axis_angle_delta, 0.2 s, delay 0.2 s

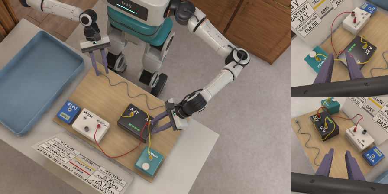R 413 15 1033, 47 48 -74, 70 -71 -1, 34. L 531 349 1034, 42 -43 -80, -73 -69 -1, 34. Base. Camera 929 408 2467, -33 -10 -94, -46 89 6

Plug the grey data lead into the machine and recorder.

right position: -1.3 -3.9 2.0; rotation: -0.61 0.44 -0.66 5.4
left position: -1.6 -2.1 2.1; rotation: 0.65 0.70 -0.30 7.4
